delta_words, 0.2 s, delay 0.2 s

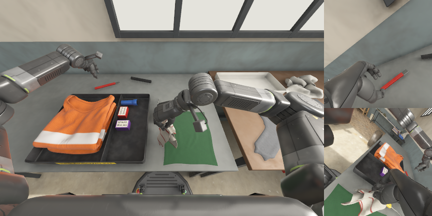R 8 407 210, 0 100 1, -100 0 0, 0, tips 14 37 125, 25 48 125, 7 51 125, -10 43 56, -22 42 51. L -409 410 573, -4 99 14, 33 14 -93, 34, tips 15 -22 124, 24 -71 125, 6 -71 125, -10 -41 66, -22 -39 59. Base. Head 0 50. Camera 561, 0 80 60, 100 0 0

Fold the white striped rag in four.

R left 54 down 11 near 26 tipaway 0t505538481i492484492m498484490r500500500l501499500 L right 0 open 1t500501500i500499500m500499500r500500500l500500500 B500500500
